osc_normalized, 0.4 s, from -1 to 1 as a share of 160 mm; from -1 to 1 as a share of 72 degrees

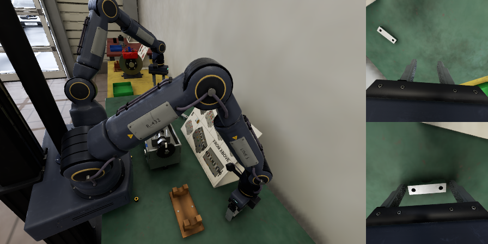R 483 -398 20, 0 0 -100, 99 15 0, 100. L 470 370 206, 0 0 -100, -80 60 0, 46. Base. Camera 122 -570 629, 41 71 -58, 88 -46 5

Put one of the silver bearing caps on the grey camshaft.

[0.000, 0.000, 0.000, 0.000, 0.000, 0.000, -0.20, 0.000, 0.000, 0.000, 0.000, 0.000, 0.000, 0.17, 0.000, 0.000, 0.000]
